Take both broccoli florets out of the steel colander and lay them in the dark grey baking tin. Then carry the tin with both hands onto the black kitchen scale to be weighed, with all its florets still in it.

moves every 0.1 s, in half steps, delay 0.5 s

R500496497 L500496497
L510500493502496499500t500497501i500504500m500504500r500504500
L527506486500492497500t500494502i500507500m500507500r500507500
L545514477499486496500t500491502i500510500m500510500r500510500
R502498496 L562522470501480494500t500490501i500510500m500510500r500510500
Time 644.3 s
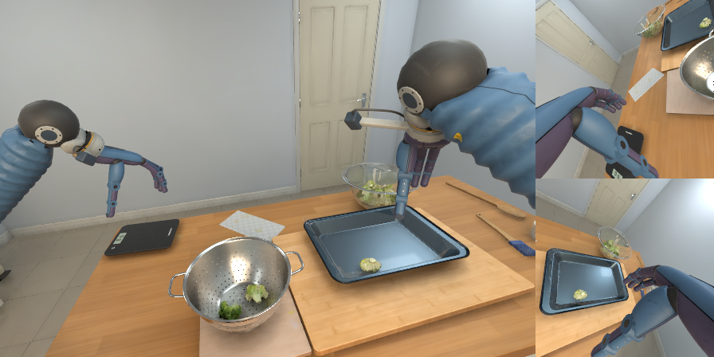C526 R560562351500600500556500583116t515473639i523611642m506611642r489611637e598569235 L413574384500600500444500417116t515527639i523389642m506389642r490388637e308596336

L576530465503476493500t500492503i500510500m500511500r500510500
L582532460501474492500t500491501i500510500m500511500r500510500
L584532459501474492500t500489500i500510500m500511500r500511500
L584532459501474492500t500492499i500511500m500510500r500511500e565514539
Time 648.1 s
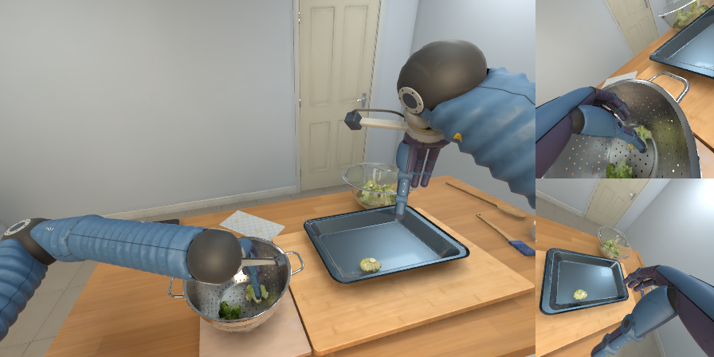C526 R560562351500600500556500583116t515473639i523611642m506611642r489612637e598569236 L485619356519598510512508401051t515491645i523425642m506424642r490423637e360585361

Lt500499500
hold
Lt499500500i500502500m500501500r500502500
Lt500501500i500505500m500505500r500505500
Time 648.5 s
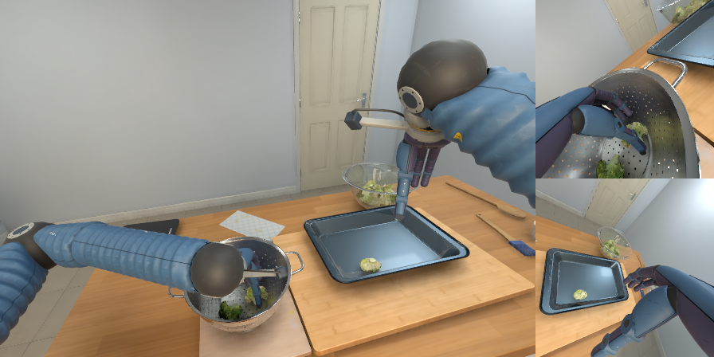C526 R560562351500600500556500583116t515473639i523611642m506611642r489612637e598569236 L485626356519598511512508401054t515493644i523424642m506424642r490423637e359588361

Li500508500m500508500r500508500
Li500510500m500510500r500510500
Li500511500m500511500r500511500
Li500511500m500511500r500511500
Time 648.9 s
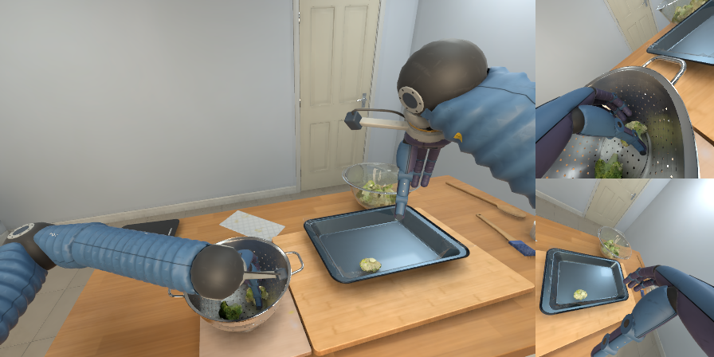C526 R560562351500600500556500583116t515473639i523611642m506611642r489612637e598569235 L485626356519598511512508401054t515493644i523424642m506424642r490423637e359588361

Lt500497501i500499500m500498500r500503500
Lt500493501i500498499m500496499
hold
Lt500493501i500502499m500501500r500501500
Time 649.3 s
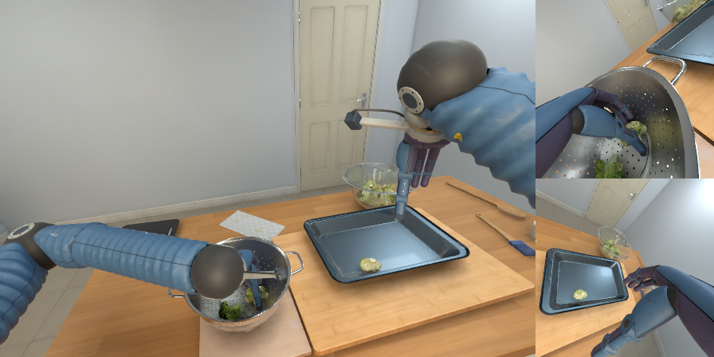C526 R560562351500600500556500583116t515473639i523611642m506611642r489612637e598569235 L485626356519598511512508401045t515495644i523435642m506434642r490434638e359588361

Li500503500m500502500r500503500
Lt500495501m500503500
Lt500493500i499504499
L500494497t500492501i499504499m500503500r500502499
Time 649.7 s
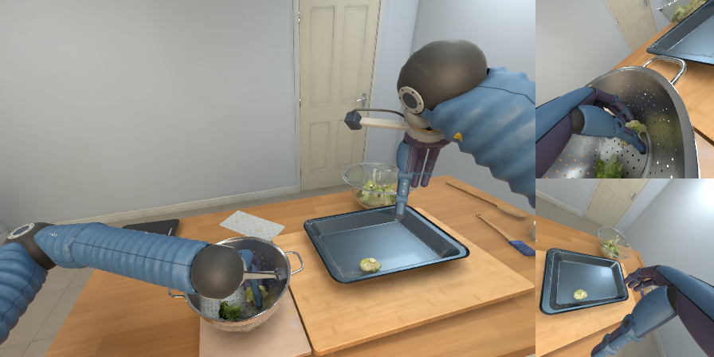C526 R560562351500600500556500583116t515473639i523611642m506611642r489612637e598569235 L485626356519598511512508401039t515491644i523438642m506436641r490439638e359588361

L500478497t500490501i499505499m500504499
L502456499t500489501i500506499m500505499r500502499
L508430501501504502500t500491501i500505499m500505499
L517412503501508502500t500494500i500504499m500504500e517460500
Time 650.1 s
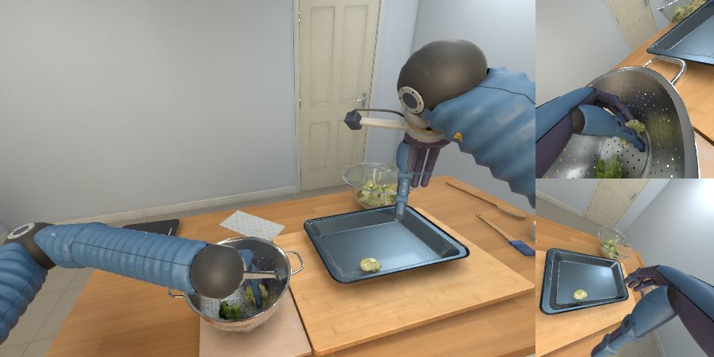C526 R560562351500600500556500583116t515473639i523611642m506611642r489612637e598569235 L485626356519598511512508401036t515489645i523439642m506437642r490440638e359588361

L527402507502512503500t500494500i500505500m500504500e523454501
L535404511502516506500t499503499i501497502m500500501r500501501e531458502
L526440509501512504500t499501499
L511480502t500499499
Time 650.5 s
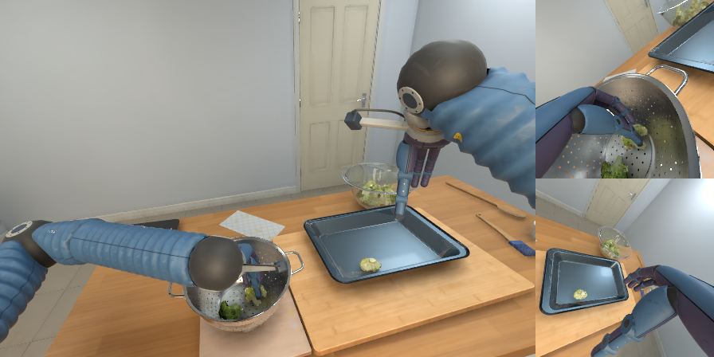C526 R560562351500600500556500583116t515473639i523611642m506611642r489612637e598569235 L485620356519598511512508401020t515479645i522445641m506442641r490442637e359587361

hold
Li499502499m500501500
Li500499500m500499500r500499500
L499496496500498500500t500503500i500497500m500497500r500497500
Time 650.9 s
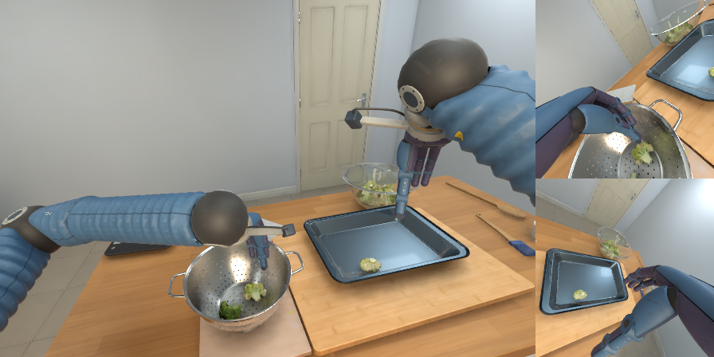C526 R560562351500600500556500583116t515473639i523611642m506611642r489612637e598568235 L491601359517598510502509400015t515476645i523446642m506445641r490443637e364577360

L498496494498492504500t500506500i500493500m500493500r500493500e510488500
L497496492496486508500t500510500i500491500m500491500r500491500e517474500
L494496492494478512500t500511500i500489500m500490500r500490500e528458497
L492498489492472513500t500511499i500489500m500490500r500490500e531448495
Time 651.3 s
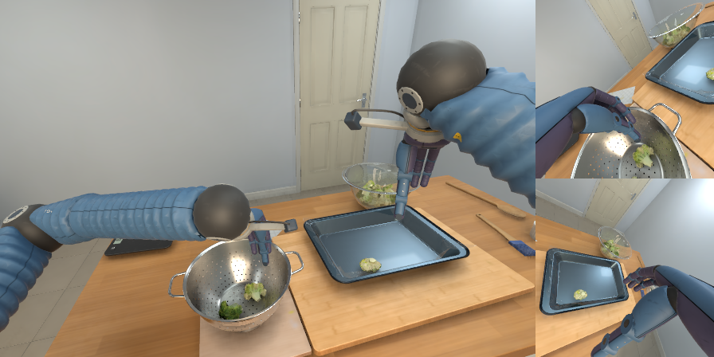C526 R560562351500600500556500583116t515473639i523611642m506611642r489612637e598569235 L491601359517598509501509400014t515473644i523445642m506444642r490443638e365576361

L491494487491470514500t500511499i500489500m500489500r500489500e535436490
L489492488489468515500t500511499i500490500m500489500r500489500e534426485
R499498496 L489496488490466517500t500512498i500490500m500489500r500489500e537426483
L489494488490466517500t500509498i500492500m500492500r500492500e538426480
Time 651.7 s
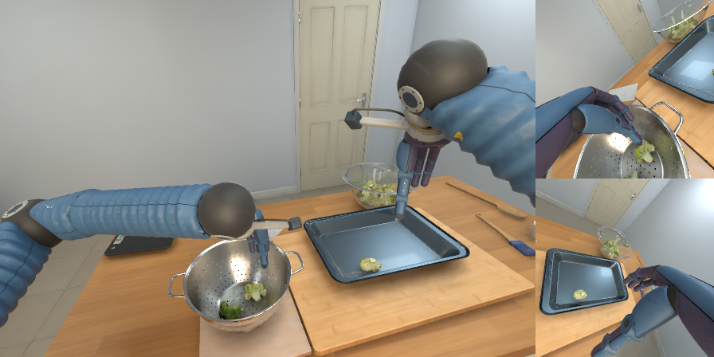C526 R560562351500600500556500583116t515473639i523611642m506611642r489612637e598568235 L490601358513599508508507401030t515481644i523436642m506436642r490435638e367573360

L489496488490468517500t500506499e536432479
L489496491492468516500e536428474
L489498491491466514500e535426470
L487494489489466515500e540426466
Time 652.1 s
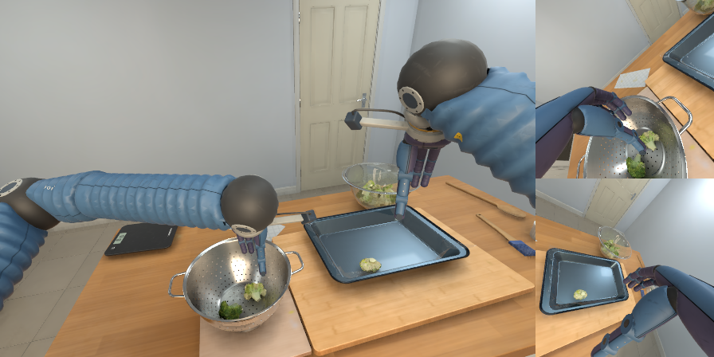C526 R560562351500600500556500583116t515473639i523611642m506611642r489612637e598569235 L487601356501600502531502405058t515495643i523422642m506421642r490421638e373559358

L487496489489468515500e541436468
L487498489490468517500e544442468
L486500491490468517500e542448470
L483504487489468515500e539456472
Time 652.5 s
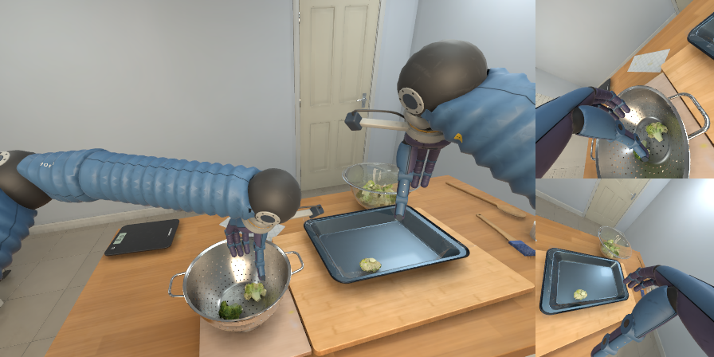C526 R560562351500600500556500583116t515473639i523611642m506611642r489612637e598569235 L484601354490599494553500415072t515502642i523416642m506415642r490415638e379543353

L479510485491466514500e537466476
L476518483491468514500e536470479
L470532479492474513500e528484487
L468540479494480509500e514504502
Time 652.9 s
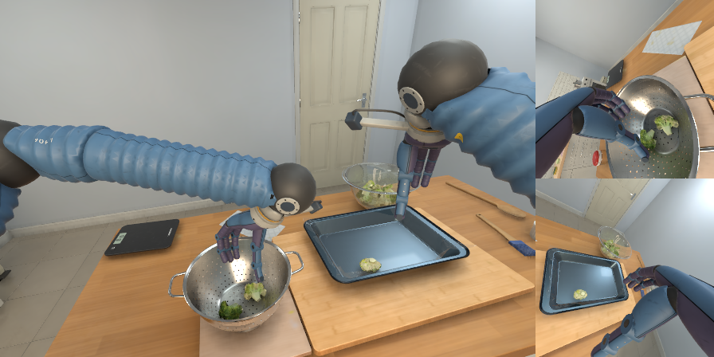C526 R560562351500600500556500583116t515473639i523611642m506611642r489612637e598569235 L481601351481597482573502431072t515502642i523416642m506415642r490415638e386527345

L473540483496490505500e504518512
L481528487e501516512
L490514493
L496502495
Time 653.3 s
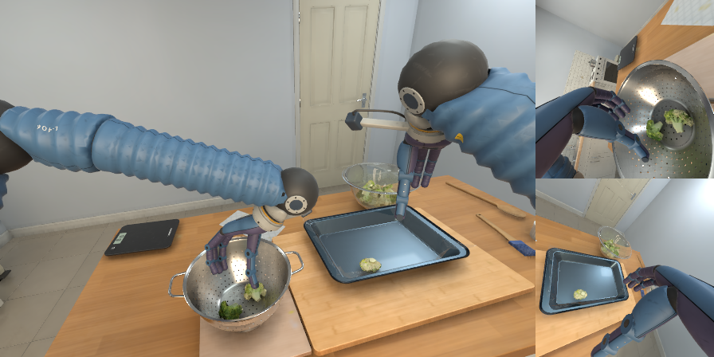C526 R561562351500600500556500583116t515473639i523611642m506611642r489612637e598569235 L476605348477593470587506450072t515502642i523416642m506415642r490415638e392518339

hold
hold
L499516498
L499536498
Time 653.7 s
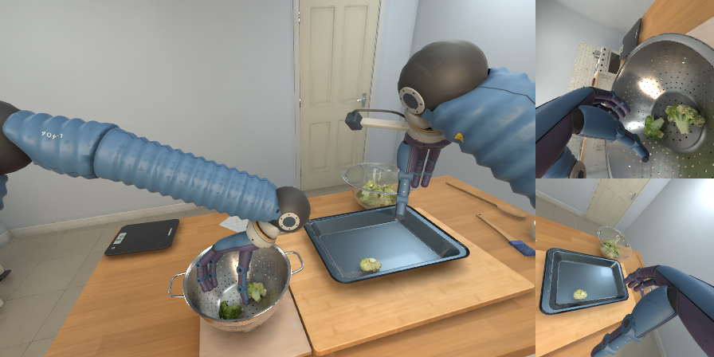C526 R561562351500600500556500583116t515473639i523611642m506611642r489612637e598569235 L471613345476591467590508456072t515502642i523416642m506415642r490415638e392518339

L499546498
L500544500
L499538498
L499528498
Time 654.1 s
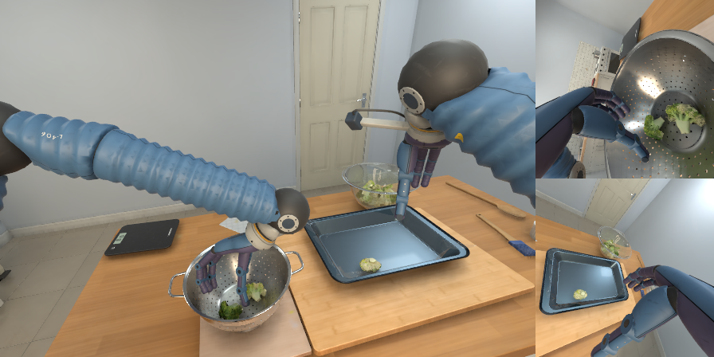C526 R561562351500600500556500583116t515473639i523611642m506611642r489612637e598569235 L471613345476591467589508456072t515502642i523416642m506415642r490415638e392519339

L500514497
hold
Lr500499500
hold
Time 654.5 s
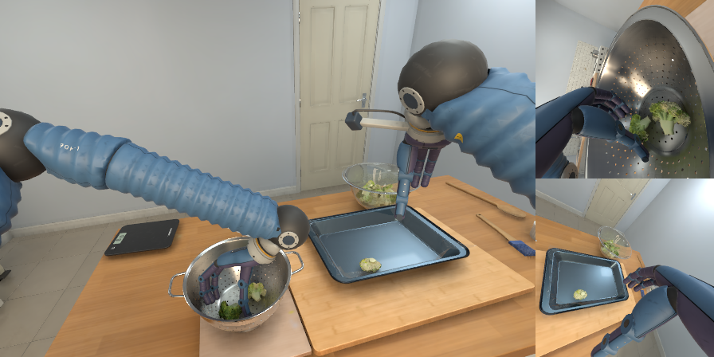C526 R561562351500600500556500583116t515473639i523611642m506611642r489612637e598569235 L471623345475591467589508456072t515502642i523416642m506415642r490415638e394523342

Lt500498500i500502500m500501500r500502500
Lt500495501i500505500m500505500r500506500
Lt500492501i500508500m500508500r500509500
Lt500490501i500510500m500510500r500510500
Lt500501500i500499500m500511500r500510500
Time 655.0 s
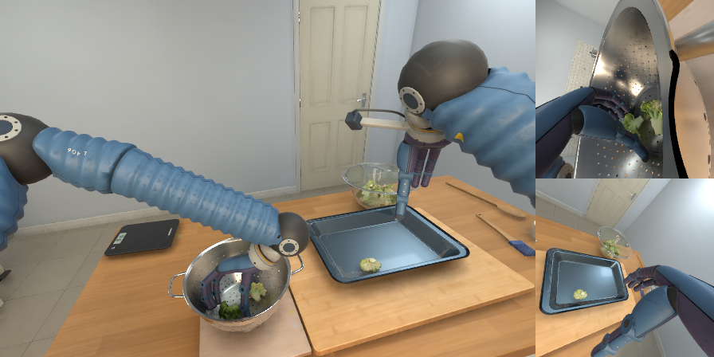C526 R560562351500600500556500583116t515473639i523611642m506611642r489612637e598569235 L471627345476591467589508456072t515502642i523416642m506415642r490415638e395525344

Lt500499500i499501500m500503500
Lt500495501i499504499m500499499r500500499
Lt500487502i499507499r500497500
Lt500486502i500508499m500501499
hold
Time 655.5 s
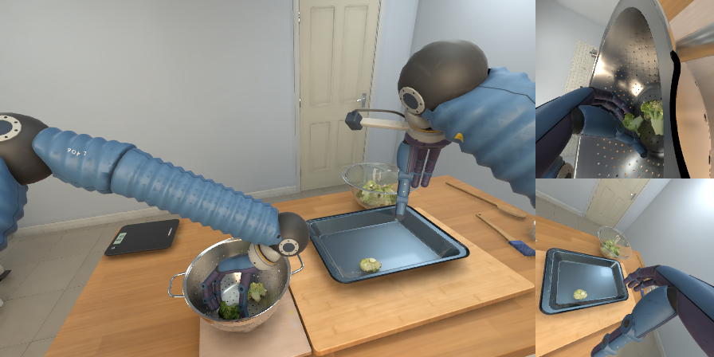C526 R561562351500600500556500583116t515473639i523611642m506611642r489612637e598569235 L471626345476591467589508456059t515496643i524420642m506423642r490424638e395525344

L498498497i499510499m500504500
Lt501491501
hold
L499496498
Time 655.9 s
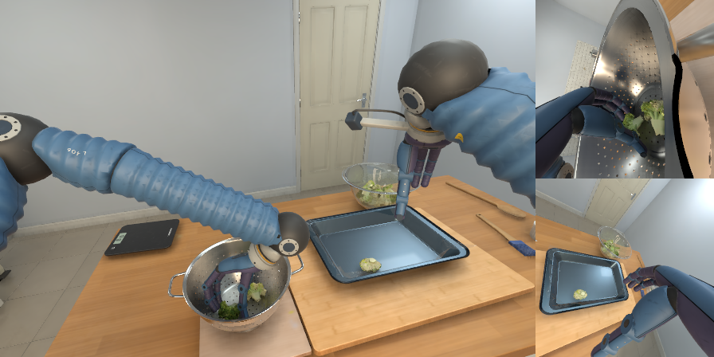C526 R561562351500600500556500583116t515473639i523611642m506611642r489612637e598569235 L471626345476591467589508456058t515495644i523420642m506424642r490428637e395525344

L499478498
L500454497500502500500e500484490
L507428500500510497500e497472482
L514412502501522494500e492470479
L518410504500530493500t500489501i500507499m500505499r500503500e492474481
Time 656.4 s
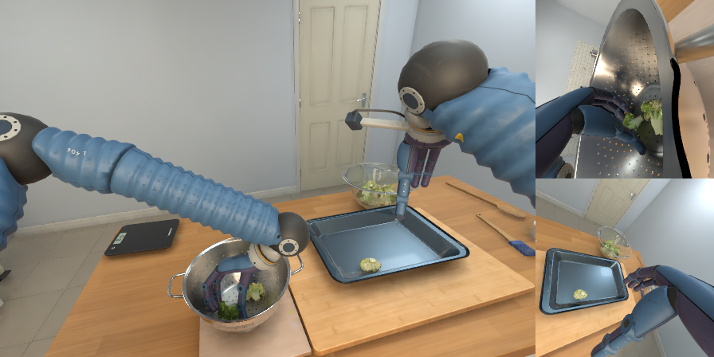C526 R561562351500600500556500583116t515473639i523611642m506611642r489612637e598569235 L471626345476591467589508456056t514493644i523420643m506425642r490427638e395525344

L525418507501534492500t500491500i500506499m500506499r500506500e496478484
L534432513501536492500t500503499i501499501m500500501r500501500
L523464508501524494500t500503499i500500501m500501501r500502500
L508488501t500499499i500503501m500504501r500505500
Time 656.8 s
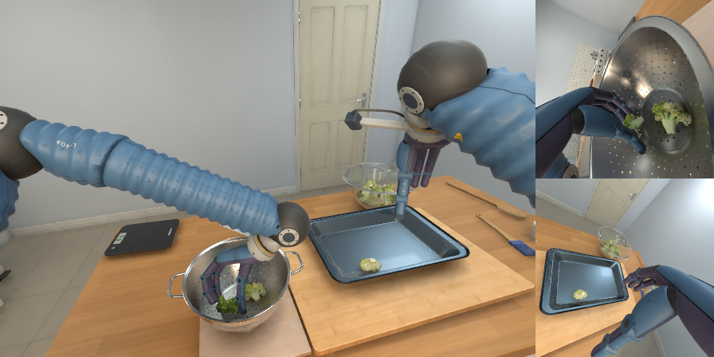C526 R560562351500600500556500583116t515473639i523611642m506611642r489612637e598568235 L471618345475591467588507453047t515488645i523426642m506426642r490427638e393521341

Li500508500m500509500r500509500
Lt500495500i500510500m500510500r500510500
Lt500495500i500505500m500505500r500506500
Li500505500m500505500r500504500
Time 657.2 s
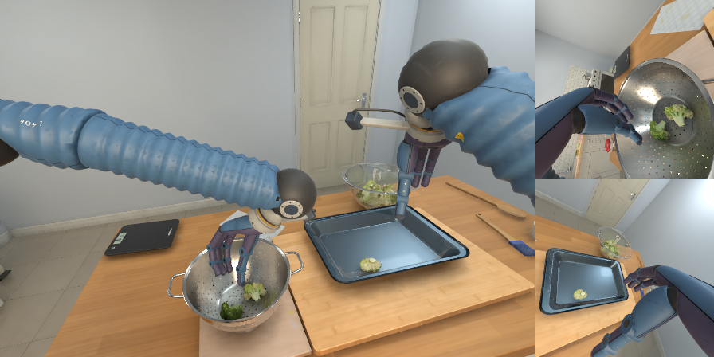C526 R560562351500600500556500583116t515473639i523611642m506611642r489612637e598569235 L477601348474593474574503433032t515479645i523433641m506431641r490431638e391515337

Lt500496500i500501499m500501499
Lt500503500i500499500m500499500r500498500
L500502500503498498500t500507500i500494500m500494500r500494500
L501508502506494495500t500510500i500492501m500492501r500491500
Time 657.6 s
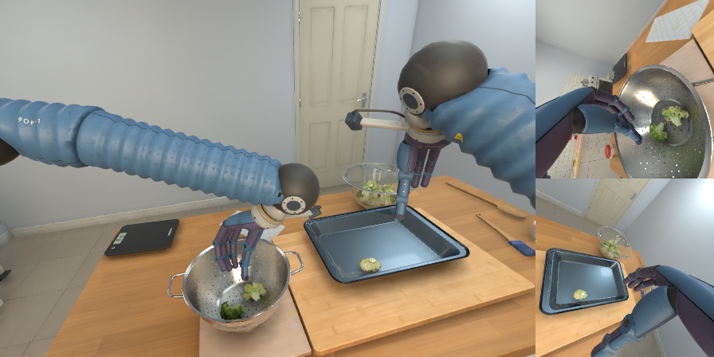C526 R560562351500600500556500583116t515473639i523611642m506611642r489612637e598569235 L478600348473593475572502430023t515477644i523439642m506439642r490439638e391515336

L501514504509490491500t500511500i500490500m500490500r500490500
L503520508512488489500t500511499i500490500m500490500r500489500
L503526510515484487500t500511499i500490500m500490500r500490500
L504530512518482484500
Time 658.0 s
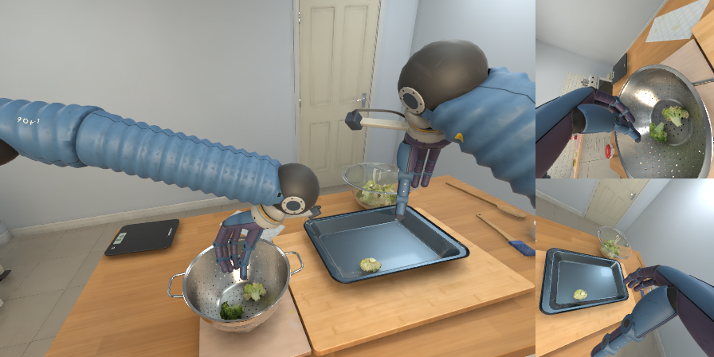C526 R560562351500600500556500583116t515473639i523611642m506611642r489612637e598569235 L478600348474593476572502431018t515474644i523441642m506441642r490441638e391515336

L504532512518482484500
L504532509518482484500
L504532509518480484500
L504532509518482484500e506508505
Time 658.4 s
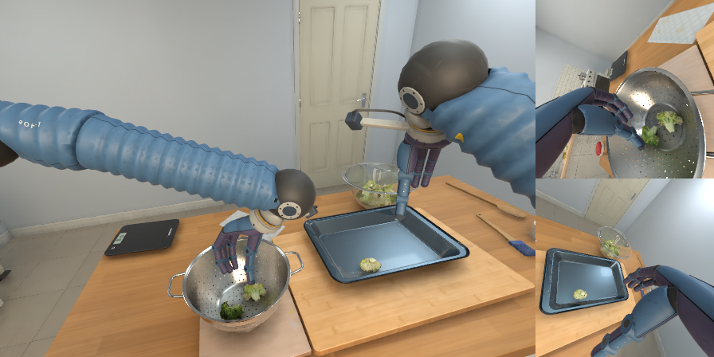C526 R560562351500600500556500583116t515473639i523611642m506611642r489612637e598569235 L479605350482596481577502436044t515487644i523429642m506429642r490428638e390516337

L503534508515484487500
L504534505512488489500
L502534503508492494500
L500534500505496496500
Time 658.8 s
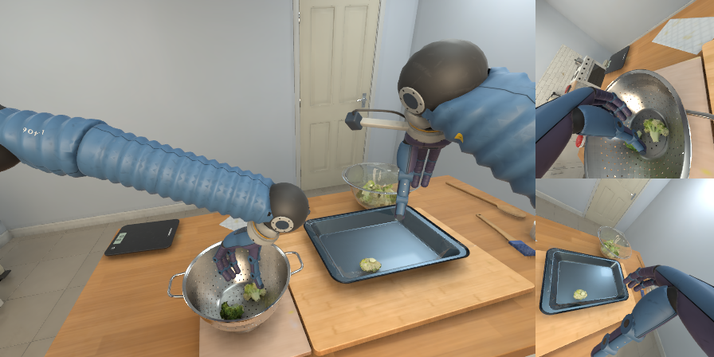C526 R560562351500600500556500583116t515473639i523611642m506611642r489612637e598569235 L481613354495600493585500448054t515493644i523424642m506424642r490423638e388518339

L497528500
L493520500
L490512500
L487508499
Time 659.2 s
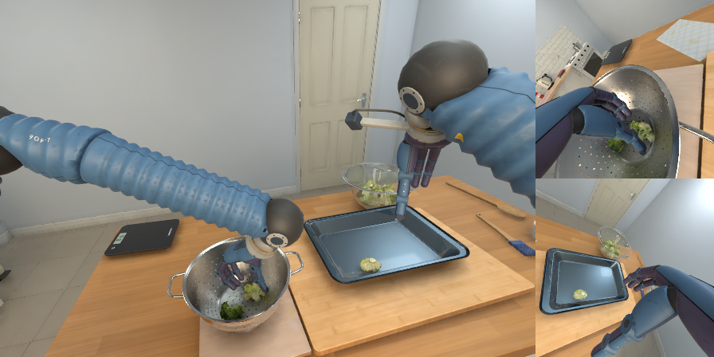C526 R560562351500600500556500583116t515473639i523611642m506611642r489612637e598569235 L482621356505600503590497458054t515493644i523424642m506424642r490423638e388519340

L487506499
L488506501
L491506501
L494504499
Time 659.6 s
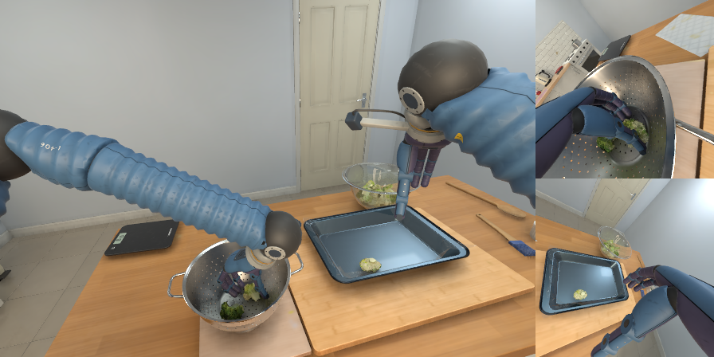C526 R560562351500600500556500583116t515473639i523611642m506611642r489612637e598569235 L481627357505600504591497458054t515493644i523424642m506424642r490423638e389522342

Lm501496502
Lt499500500i500497501m501495502
Li500499501m500498502r500502500
L499500498i500503500m500503501r500505500
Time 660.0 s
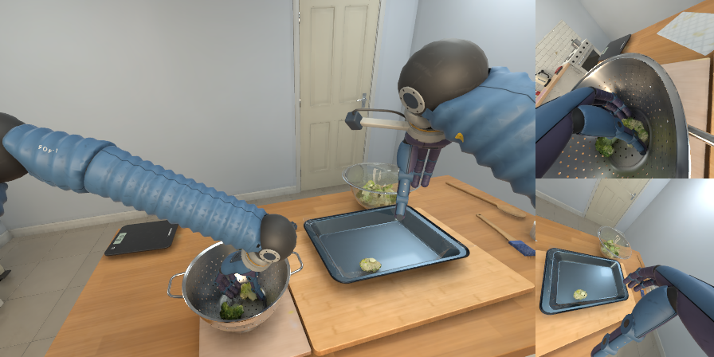C526 R560562351500600500556500583116t515473639i523611642m506611642r489612637e598569235 L479628357505600504591497458052t515493644i523425642m506427641r490423638e387523342

L499496498i500507500m500507501r500508500
Li500510500m500510501r500510500
Lt501500500i500511500m500511500r500510500
Li500511500m500510500r500511500
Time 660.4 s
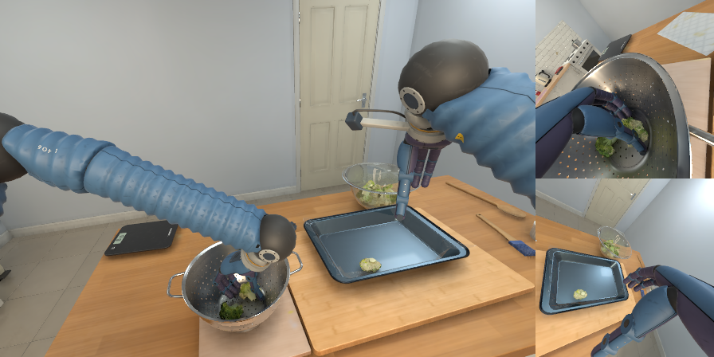C526 R561562351500600500556500583116t515473639i523611642m506611642r489612637e598569235 L479628357505600504591497458053t515494644i523425642m506427641r490423638e387523343

Li500505500m500501500r500506500
Lt500498500i500499500m500499500r500505500
Lt500493501i500500499m500500499
Lt500489502i499504498m500503499
